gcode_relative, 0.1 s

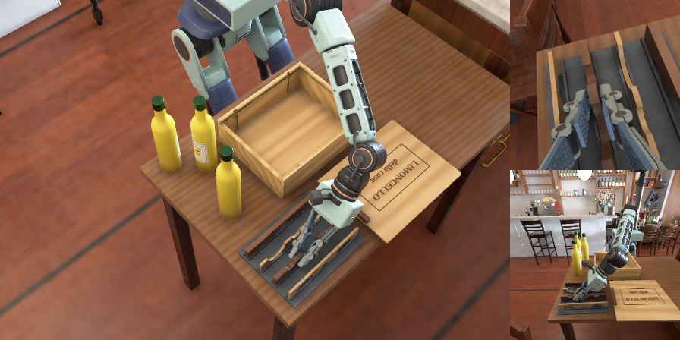R 669 -414 41, 2 -65 -76, -100 -2 -1, 16. Base. Camera 997 -876 1287, -39 37 -85, 68 73 1

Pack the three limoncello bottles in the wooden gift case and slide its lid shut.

G91 G1 X0.0 Y0.0 Z0.0 A0.0 B0.0 C0.0 S0.1
